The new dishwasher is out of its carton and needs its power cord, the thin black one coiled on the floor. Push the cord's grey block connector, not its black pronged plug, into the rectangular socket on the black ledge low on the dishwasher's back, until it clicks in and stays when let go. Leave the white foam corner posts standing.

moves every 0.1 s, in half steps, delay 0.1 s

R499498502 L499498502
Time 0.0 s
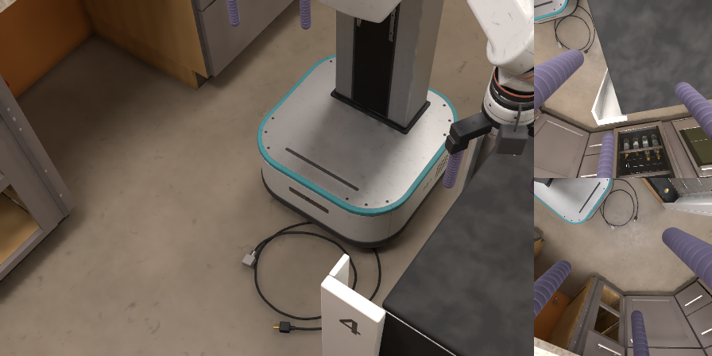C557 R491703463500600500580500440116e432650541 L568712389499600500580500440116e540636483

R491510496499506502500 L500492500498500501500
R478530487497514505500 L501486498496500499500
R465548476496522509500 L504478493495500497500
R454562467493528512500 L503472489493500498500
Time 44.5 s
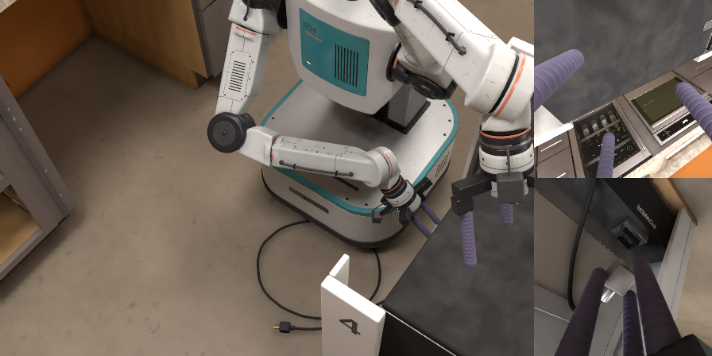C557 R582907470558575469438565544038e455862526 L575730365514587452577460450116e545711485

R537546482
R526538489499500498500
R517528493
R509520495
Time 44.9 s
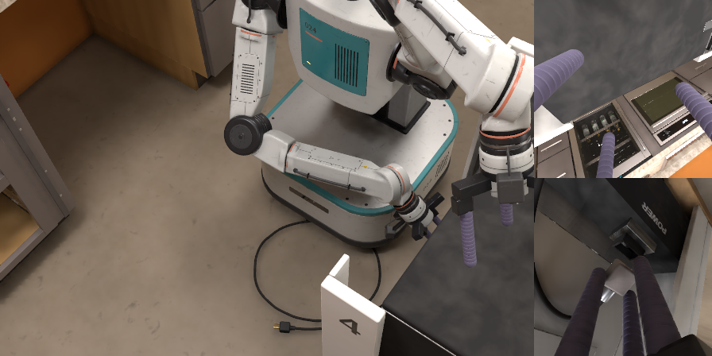C557 R591918466560574469440567544038e464866527 L575730365514587452577460450116e545711485

R506510498
hold
hold
hold
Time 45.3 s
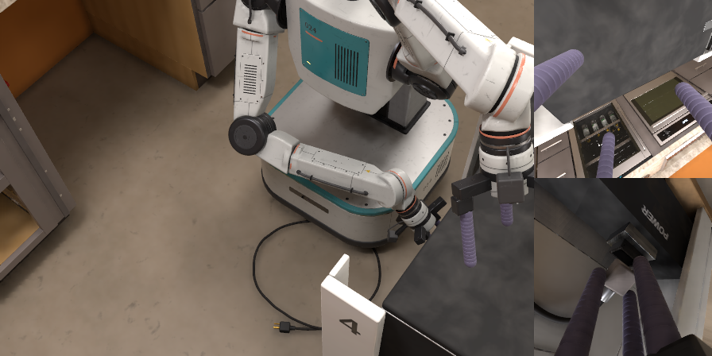C557 R592921465560574469440567544038e466867528 L575730365514587452577460450116e545711485

hold
hold
hold
hold
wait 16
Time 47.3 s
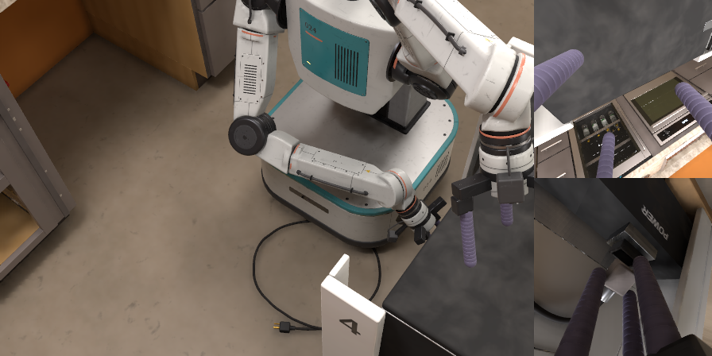C557 R592921465560574469440567544038e466867528 L575730365514587452577460450116e545711485

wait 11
R504510499500498500500
R506520498
R504518501
R501510502501498502500
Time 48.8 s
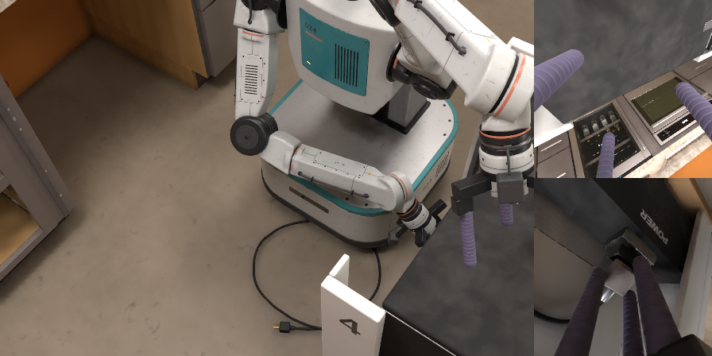C557 R593924465560574469440567543038e467867528 L575730365514587452577460450116e545711485

R499504502
R495502504499498502500
R491502506497496503500
R491502506495496504500
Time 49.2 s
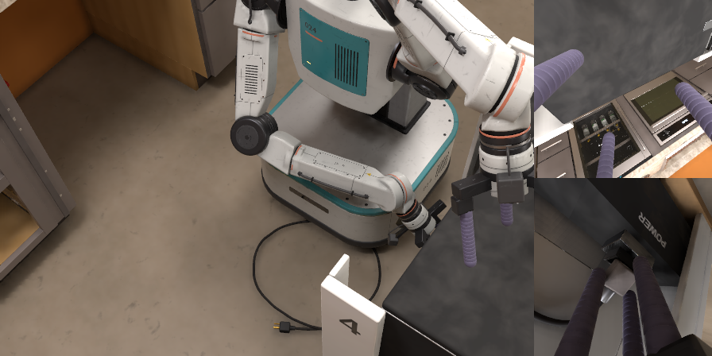C557 R592925465560574469438567542038e467867528 L575730365514587452577460450116e545711485

R491504506495496504500
R491504506497496505500
R495504504499498504500
hold
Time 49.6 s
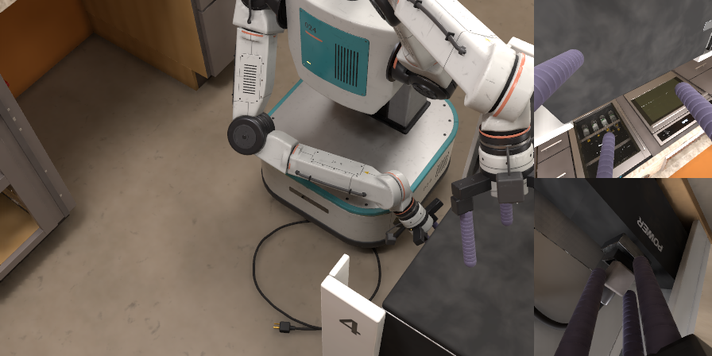C557 R591925466559574468436567538038e465867528 L575730365514587452577460450116e545711485

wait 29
R499502502
hold
hold
hold
hold
R495504504497498503500
R493504506495498504500
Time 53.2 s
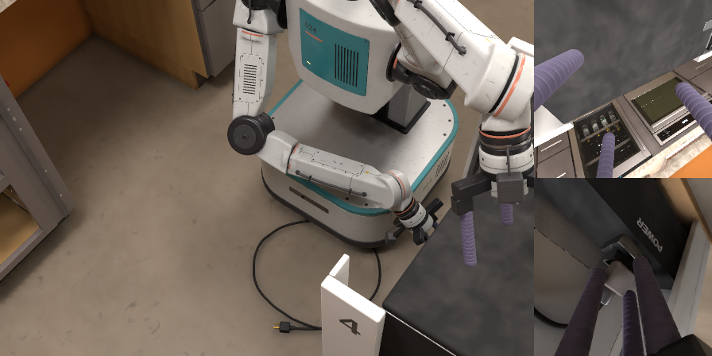C557 R591925466559574468436567538038e465867528 L575730365514587452577460450116e545711485

R491506506495498505500
R493506506497498505500
R493506504
hold
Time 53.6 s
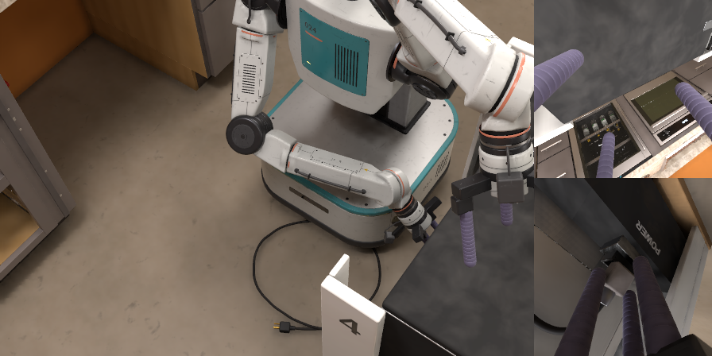C557 R590925467558574466435567535038e464868529 L575730365514587452577460450116e545711485

R498498501499500504500
R502492499499500502500
R511484493500500492500
R518482489502500483500
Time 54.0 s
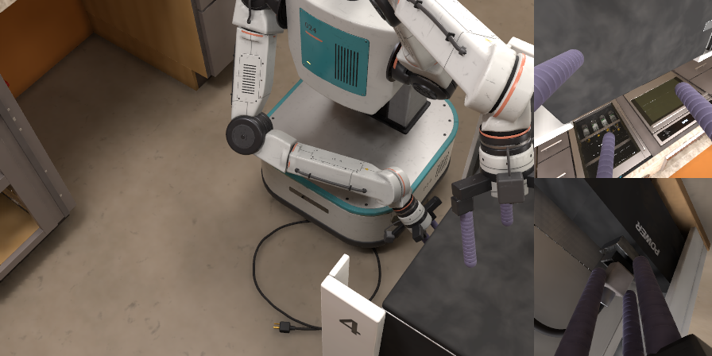C557 R590924467558574466435567535038e464867529 L575730365514587452577460450116e545711485

R516488489500500484500
R512492491499500488500
R507494496500500492500
R502496499
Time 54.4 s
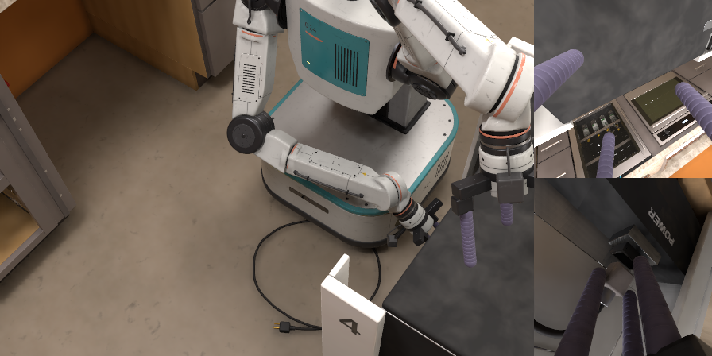C557 R593922464565568466442573535038e465869531 L575730365514587452577460450116e545711485

hold
hold
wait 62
R501504502497500497500
R501508502496500493500
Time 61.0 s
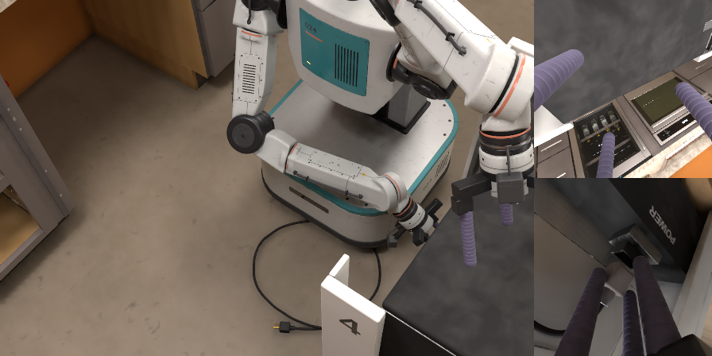C557 R593922464566567466443574535038e465869531 L575730365514587452577460450116e545711485

R501510502
R500510500
R498508501
R498504501
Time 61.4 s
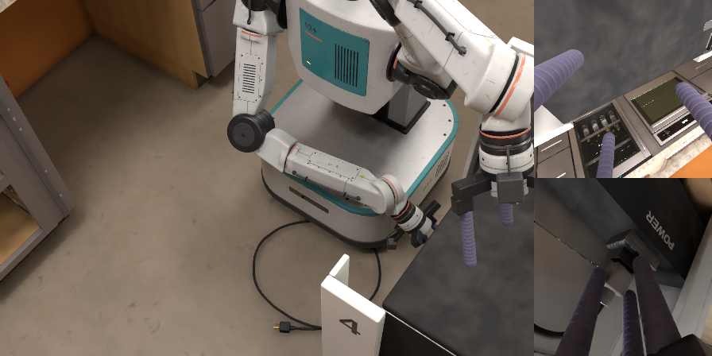C557 R593925464568565465445576534038e465871533 L575730365514587452577460450116e545711485

R496502501
R494500500
R494500500
R494502500499500504500
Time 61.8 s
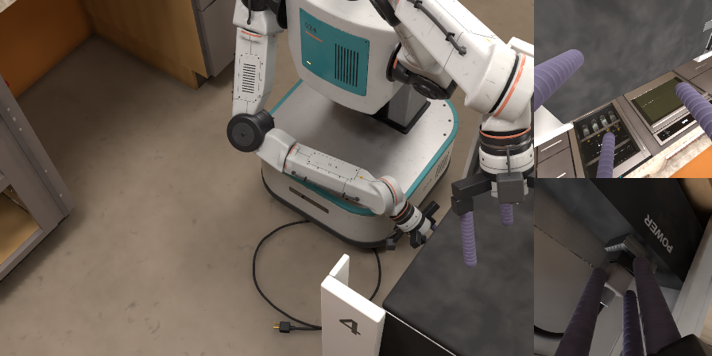C557 R593926464568564465446577534038e464871534 L575730365514587452577460450116e545711485

R498506501500500508500
R501508502501498512500
R501506502
R498504501501500504500
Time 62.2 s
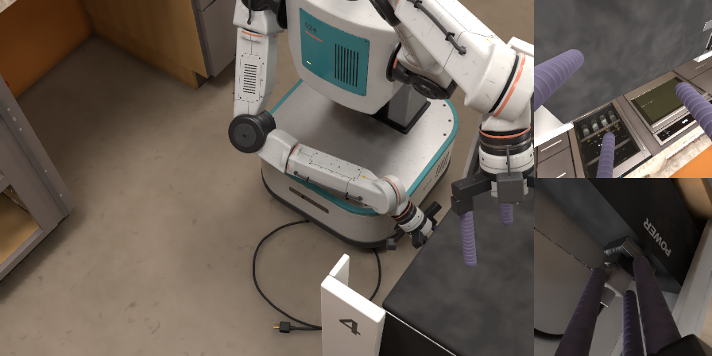C557 R593927464565568465441574534038e466870532 L575730365514587452577460450116e545711485

hold
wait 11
R501506502500500506500
R502510501501500512500
R502516501503500512500
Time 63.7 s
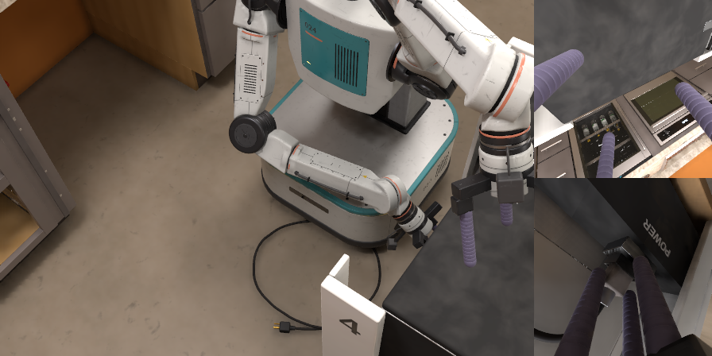C557 R593927464563569465440573534038e466870532 L575730365514587452577460450116e545711485

R502520501502500508500
R501524502
R501526502504500505500 L501498502
R501524502
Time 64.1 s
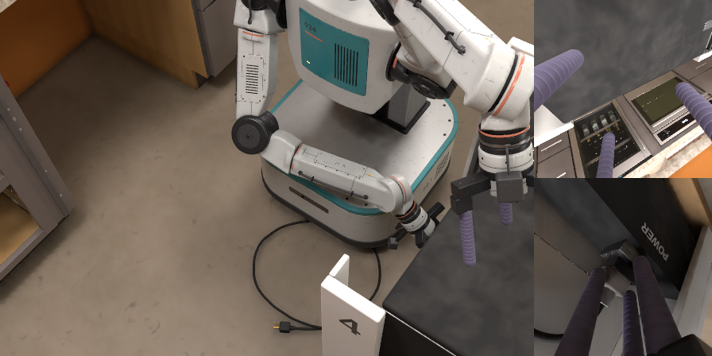C557 R593929464560572465437570534038e468869530 L575730366514587452577460450116e545711485

R501522502
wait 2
R501514502503500503500
R501506502502500501500
R501498502
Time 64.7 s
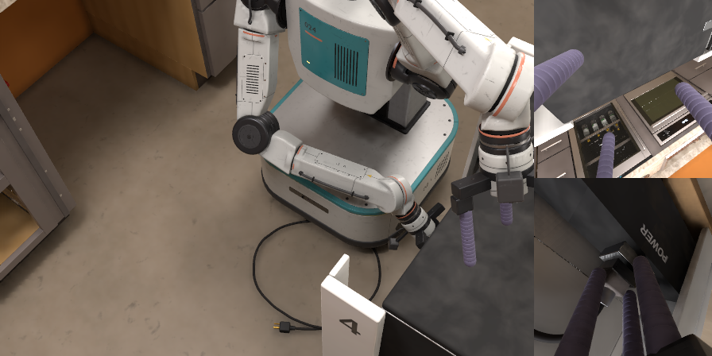C557 R593929464560572465437569534038e468869530 L575730365514587452577460450116e545711485

R501494502
L499496504
hold
R501494502499500498500
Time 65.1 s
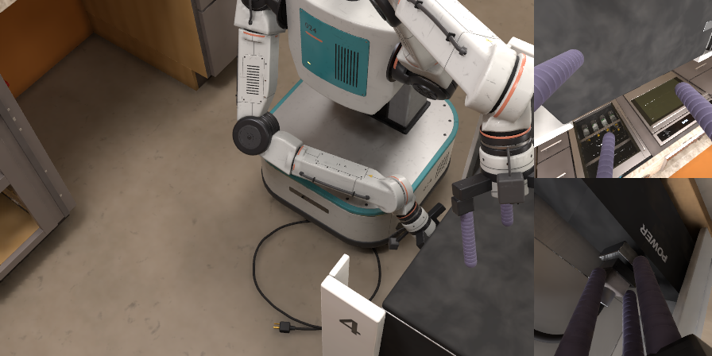C557 R593929464559573465436568535038e468869529 L575730365514587452577460450116e545711485

hold
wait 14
R501494502499500498523
hold
hold
